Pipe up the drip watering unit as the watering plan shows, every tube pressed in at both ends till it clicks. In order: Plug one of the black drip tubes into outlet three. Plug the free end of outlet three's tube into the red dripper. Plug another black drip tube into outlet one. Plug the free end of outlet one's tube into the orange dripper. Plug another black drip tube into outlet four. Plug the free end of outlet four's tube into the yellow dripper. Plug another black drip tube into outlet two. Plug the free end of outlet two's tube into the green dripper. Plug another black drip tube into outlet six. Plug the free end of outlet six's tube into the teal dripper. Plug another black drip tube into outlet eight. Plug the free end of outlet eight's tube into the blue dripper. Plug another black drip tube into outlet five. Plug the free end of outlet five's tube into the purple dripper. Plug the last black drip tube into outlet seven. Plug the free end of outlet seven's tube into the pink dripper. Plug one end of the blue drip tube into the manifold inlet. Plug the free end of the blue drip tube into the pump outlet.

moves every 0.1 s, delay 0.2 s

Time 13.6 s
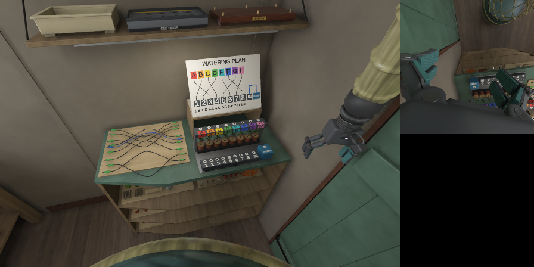C545 R610628351500600500402500520112e561473302

hold
B500500502
B500500507
B500500514
B500500521
R498500501 B500500527
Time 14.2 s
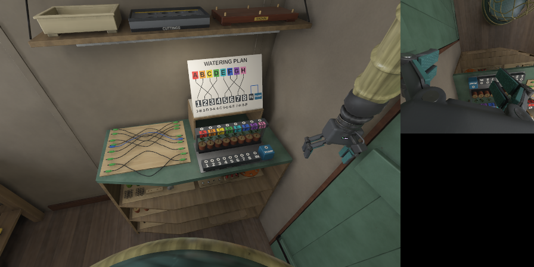C545 R610628351500600500402500520112e562473301

B500500534
B500500541
B500500546
R499499501 B500500552
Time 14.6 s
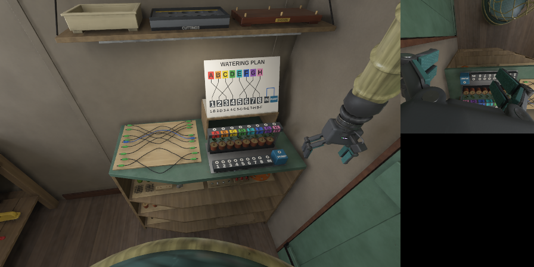C545 R610628352500600500402500520112e563473301

B500500557
B500500562
R499500500 B500500567
B500500571
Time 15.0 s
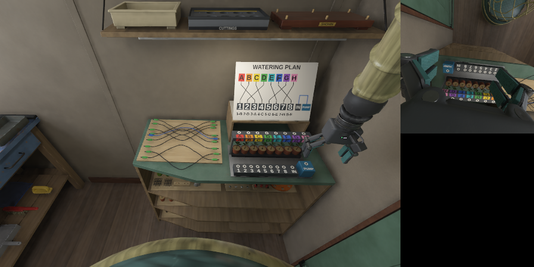C545 R610628352500600499402500520112e561473302

B500500574
B500500577
R498499500 B500500580
B500500581
